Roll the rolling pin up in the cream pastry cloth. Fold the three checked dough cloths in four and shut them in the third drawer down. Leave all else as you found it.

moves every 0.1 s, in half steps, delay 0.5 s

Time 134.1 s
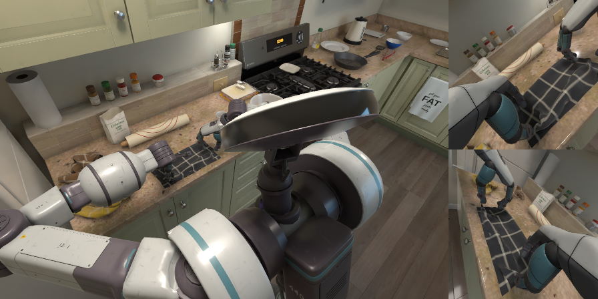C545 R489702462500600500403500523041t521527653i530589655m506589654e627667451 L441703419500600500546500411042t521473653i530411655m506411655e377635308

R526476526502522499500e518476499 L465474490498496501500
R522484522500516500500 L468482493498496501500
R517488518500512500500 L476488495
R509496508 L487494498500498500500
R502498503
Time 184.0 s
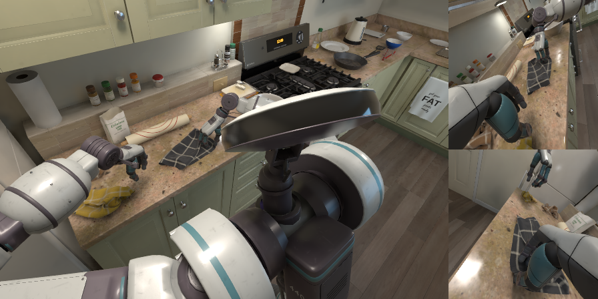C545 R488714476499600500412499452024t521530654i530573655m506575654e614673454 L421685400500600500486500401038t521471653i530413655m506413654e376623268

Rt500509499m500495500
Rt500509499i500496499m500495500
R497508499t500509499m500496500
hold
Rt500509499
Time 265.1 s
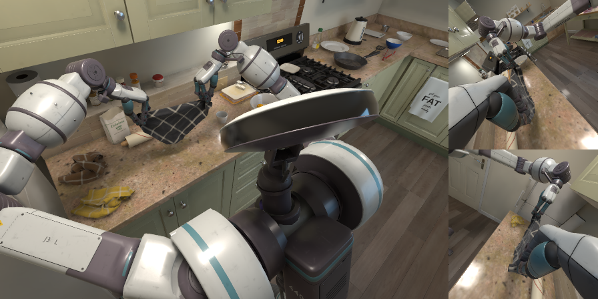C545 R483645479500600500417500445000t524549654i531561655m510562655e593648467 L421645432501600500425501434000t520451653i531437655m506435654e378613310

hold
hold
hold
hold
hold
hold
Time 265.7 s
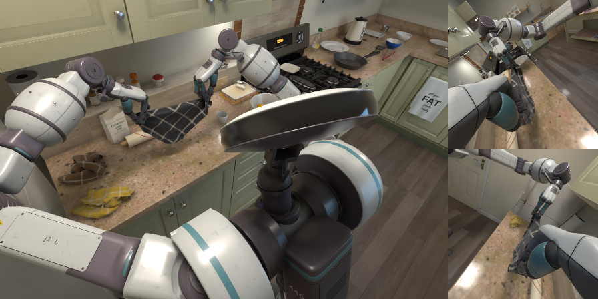C545 R483644479499600500417499445000t524549654i531561655m510562655e593648467 L421644432501600500425501434000t520451653i531437655m506435654e378613311

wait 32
R510500485500502500500 L510500485500496500500
R523502468500504500500 L523502468500494500500
R539502451500508500500 L536502450500492500500
R546502439500512500500 L544502440500490500500e493494447
R547506437500514500500 L547506437500488500500e493490439
R544512440497514499500 L543512441500488500500
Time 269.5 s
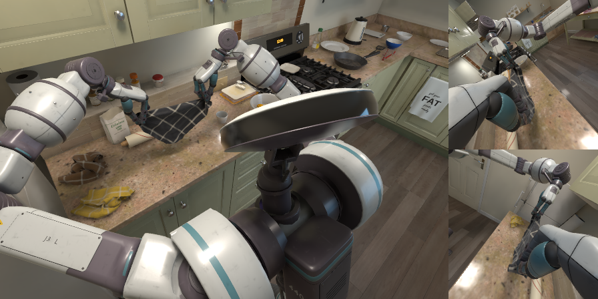C545 R483645479499600500416499445000t523549654i531561655m510562655e594648467 L422645431501600500426500433000t520451653i531437655m506435654e378613310

R535518453497516499500 L535518453499488498500
R523520468498516501500 L522520467499488498500
R512524484498512501500 L512524484499490498500
R504530495497508499500 L502530496500492500500
R495546507 L494544510500496500500
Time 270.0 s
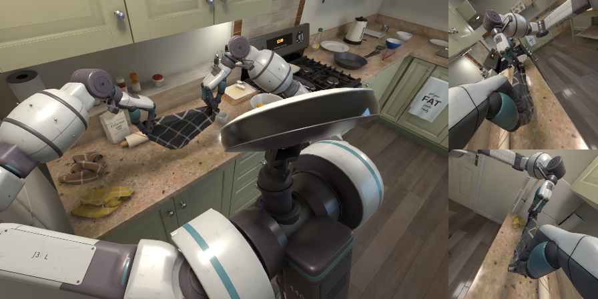C545 R493645466499600501412500453000t523549654i531561655m510562655e607649464 L432646418500600500431500427000t520451653i531437655m506435654e376612299

R488560519 L487558517e499520507
R482568524500500500500 L480570525e499524510
R479568528 L479568528e500526516
R479564528 L477564529e499526514
R478556531 L478556531
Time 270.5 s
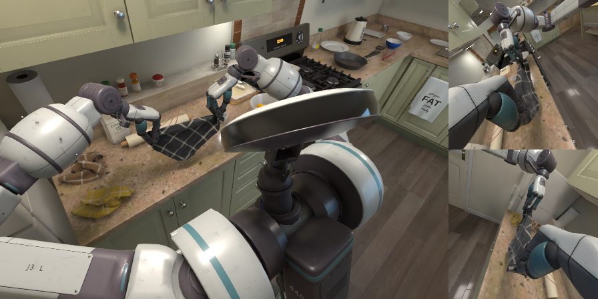C545 R497652460499600500407499463000t523549654i531561655m510562655e618651460 L436652413500600500438500421000t520451653i531437655m506435654e375614291

R476550534 L475550533
R474550535 L474548535
R472546539e477512504 L470546540
R468544541 L469544543
R467542544 L467544544e504516532
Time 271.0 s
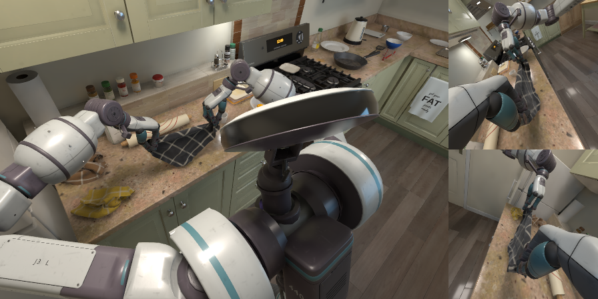C545 R492670467500600499407499463000t523549654i531561655m510562655e616659459 L431670420500600500438500421000t520450653i531438655m506435654e375621296

R467542544 L467540544e505514534
R468540546 L467540544e506516535
R469540543 L469540543e507520537
R467538544 L467538544e508520535
R467538544 L467538544e508520535
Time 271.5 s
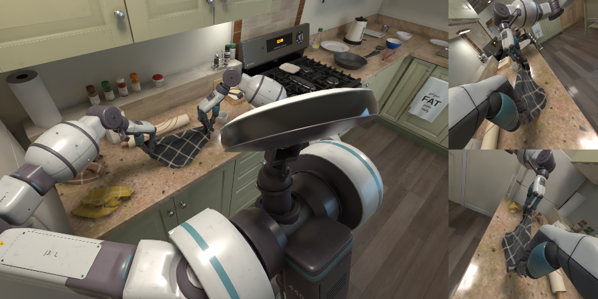C545 R484682477500600499407499463000t523549654i531561655m510562655e609663460 L423682430501600500438500422000t520450653i531438655m506435654e376627303

R467536544 L467536544e510520538
R467536544 L466536545e511520540
R466532545 L466532545e513518543
R466536545 L466534545e514520540
R467530544 L469530543e514518540
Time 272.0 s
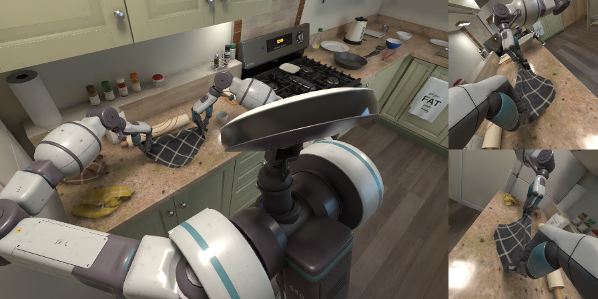C545 R477692488500600499407499463000t523549654i531561655m510562655e601666460 L415692440501600500438500421000t520450653i531438655m506435654e377631311

R472526539 L472528539e514516536
R478518531 L478520531e512512530
R484512521 L485510522e509506520
R493506511 L490504510
hold
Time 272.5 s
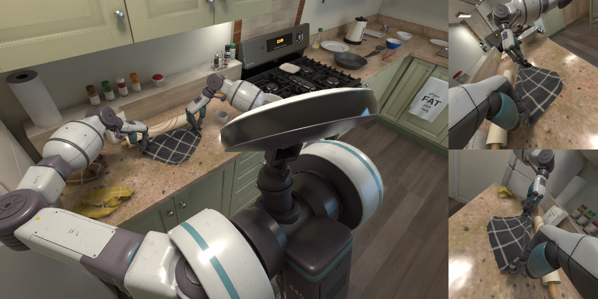C545 R467701501500600499407499463000t523549654i531561655m510562655e586669461 L406701453501600500438500422000t520450653i531438655m506435654e381637324

hold
hold
hold
Li497522489
hold
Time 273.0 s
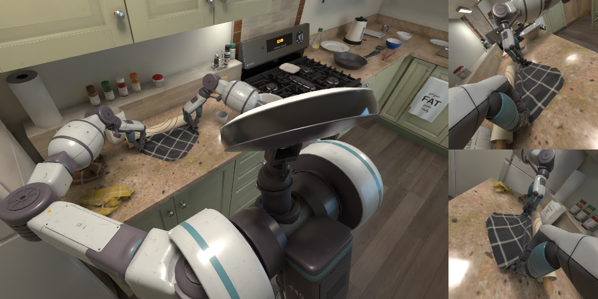C545 R463705505500600499407500463000t523549654i531561655m510562655e580669461 L402705458500600500438500421000t519450653i531439655m506435654e383639329

hold
hold
hold
hold
Lt507466484
hold
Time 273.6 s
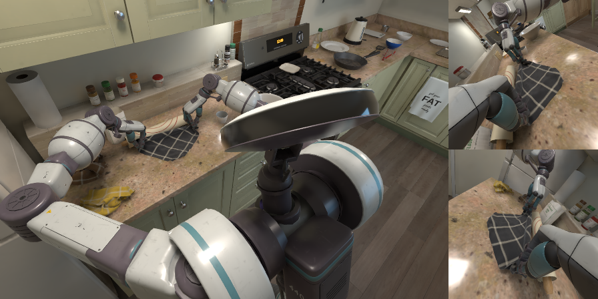C545 R463705505500600500407500463000t523549654i531561655m510562655e580669461 L402705458500600500438500421000t519449653i530439654m506434654e383639329

hold
hold
hold
hold
hold
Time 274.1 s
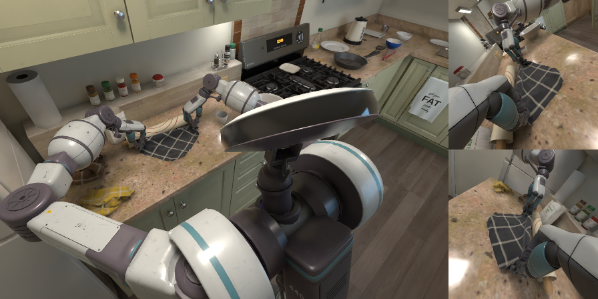C545 R463705505500600500407500463000t523549654i531561655m510562655e580669461 L402705458500600500438500421000t518449653i530439654m506434655e383639329

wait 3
Ri497478489
Rt502530486i498485492m497491494
Rt499505496i500505499m496508499
Rt499487499i500527502m496524500
Rt498475500i499525501m498525500
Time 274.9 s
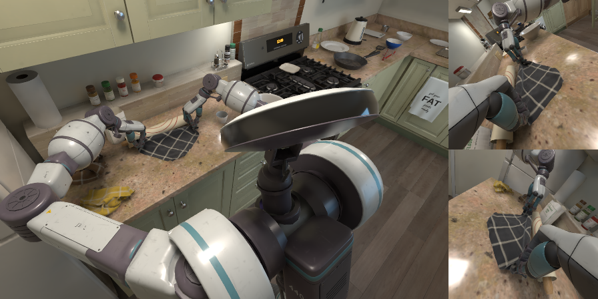C545 R463705505500600500407500463000t523549654i531561655m510562655e580669461 L402705458500600500438500421000t518449653i530439654m506433655e383639329

Rt499472501i498519500m499519500
Rt499483500i498510499m500511500
Ri499506499
Rt500499500
hold
hold
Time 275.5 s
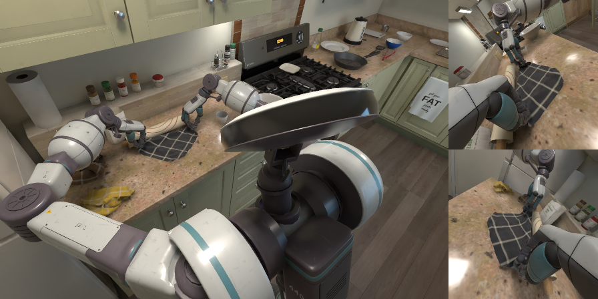C545 R463705505500600500407500463020t522541653i531581656m506581655e580669461 L402705458500600500438500421000t518449653i530439654m506433655e383639329

hold
hold
hold
hold
hold
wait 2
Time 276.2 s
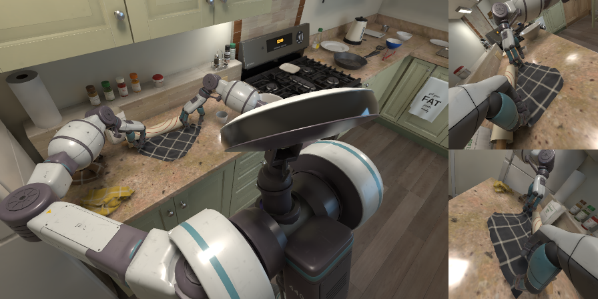C545 R463705505500600500407500463047t521524653i530592654m506592655e580669461 L402705458500600500438500421000t518449653i530439654m506433655e383639329

R502486499
R505470497
R506454494
R507450489502500499500
R508464482502502499500
R508484473500504500500
R501500461498506501500
R492500449500506500500
R484502435500506500500
R478500425500508500500
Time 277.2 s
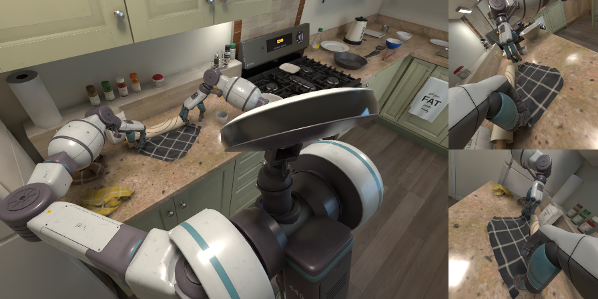C545 R465695504500600501407500463047t521524653i530592654m506592655e583666463 L402705458500600500438500421000t518449653i530439654m506433655e383639329

R473504419498508501500e509510495
R470502418498506501500
R468504424500506500500
R466506427500506500500
R466508436498506501500
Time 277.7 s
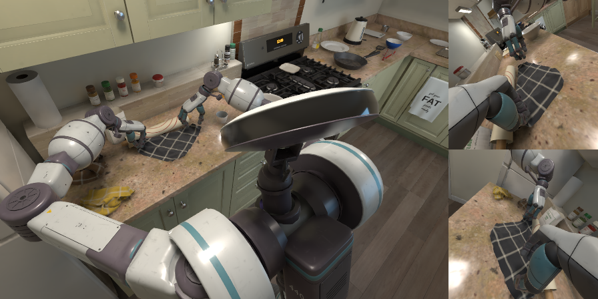C545 R464694493500600501405500467047t521524653i530592654m506592655e587668461 L402705458500600500438500421000t518449653i530439654m506433655e383639329

R467512443498504501500
R468520447498504501500
R467528450500506500500
R468534456
R469534462498504501500
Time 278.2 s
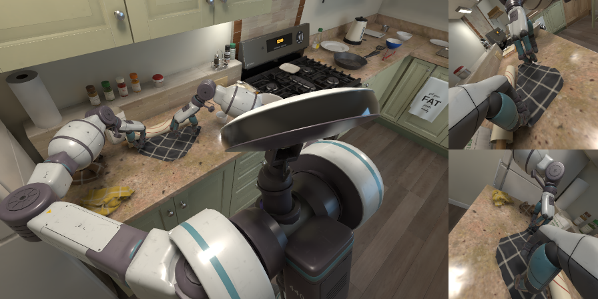C545 R455695471500600501403500474047t521524653i530592654m506592655e586672460 L402705458500600500438500421000t518449653i530439654m506433655e383639329

R475530473
R482522480500502500500
R491510489
hold
R501500502501500502500
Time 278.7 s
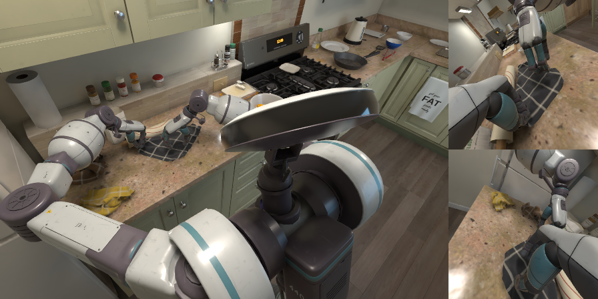C545 R447702458500600501402500478047t521524653i530592654m506592655e580677458 L402705458500600500438500421000t518449653i530439654m506433655e383639329

hold
hold
R499504498
R497510499
R497516499
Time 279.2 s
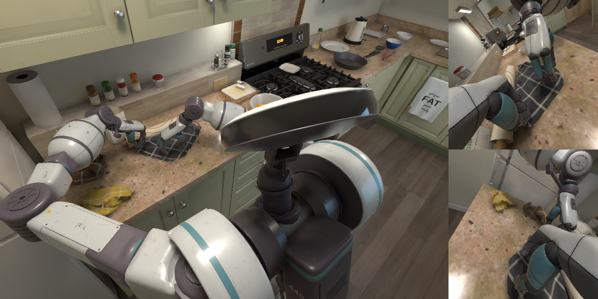C545 R443706454500600500402500480047t521524653i530592654m506592655e578679457 L402705458500600500438500421000t518449653i530439654m506433655e383639329

R498518501
R498522501
R497522502
R497518499
R497510499
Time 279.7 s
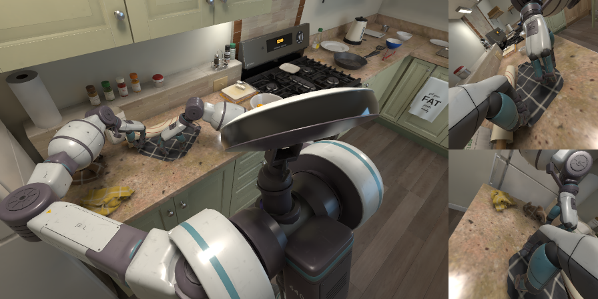C545 R443707455500600501402500480047t521524653i530592654m506592655e578680456 L402705458500600500438500421000t518449653i530439654m506433655e383639329

hold
hold
R500500500
hold
hold
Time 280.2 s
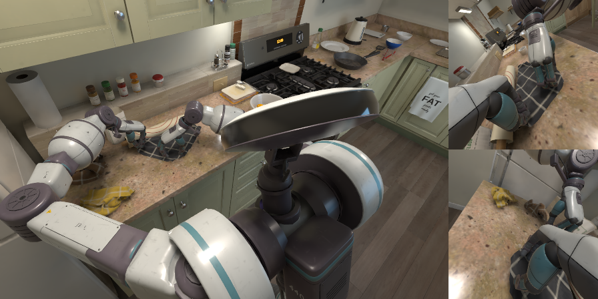C545 R443712455500600500402500480047t521524653i530592654m506592655e578682455 L402705458500600500438500421000t518449653i530439654m506433655e383639329

R500504500
R500506500
R500508500
R500508500
R500510500
R500508500
R500510500
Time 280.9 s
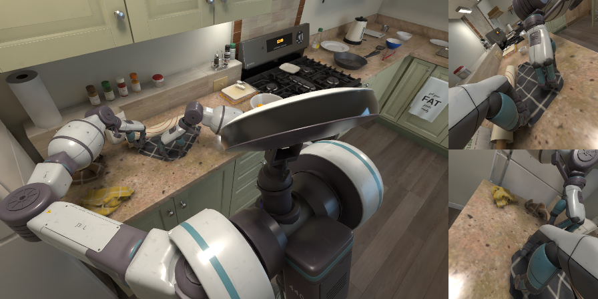C545 R442713455500600500402500480047t521524653i530592654m506592655e578682455 L402705458500600500438500421000t518449653i530439654m506433655e383639329

hold
hold
Rt500504500i500497500m500496500
R500508500t500506500i500496500m500495500
Rm500495500
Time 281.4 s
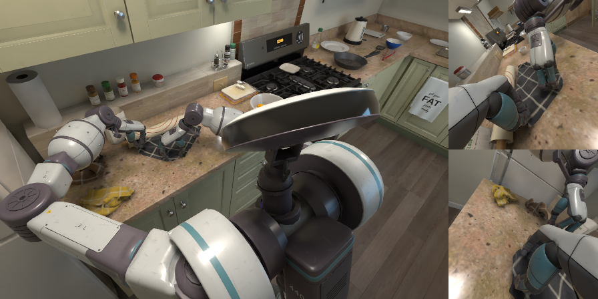C545 R442714455500600501402500480047t521524653i530592654m506592655e578683455 L402704458500600500438500421000t518449653i530439654m506433655e383639329

Ri500496500m500495500
Rt501504500i500496500m500495500
Rt501504500m500495500
Rt501505500i500496500m500495500
Ri500496500m500495500
Rt500505500m500495500
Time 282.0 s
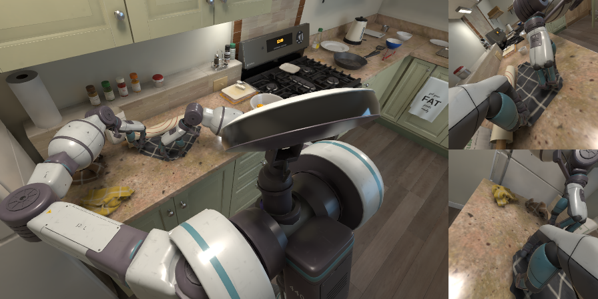C545 R442714455500600501402500480039t521528653i530588654m506586655e578683455 L402705458500600500438500421000t518449653i530439654m506433655e383639329

Rt500505500i500496500m500495500
R500506500t500506500i500496500m500495500
Rt501506500m500495500
R498508501t501506500i500496500m500495500
Rt501506500i500496501m500495500
